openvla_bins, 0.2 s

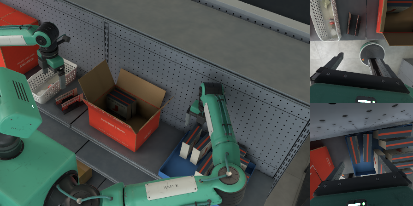R 185 105 1336, -9 69 72, 85 42 -31, 110. L -407 -101 1331, -9 70 71, 72 54 -44, 110. Base. Camera 1182, 9 -70 -71

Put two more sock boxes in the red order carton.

129 134 133 127 129 129 254 128 128 128 128 128 128 255 128 128 128
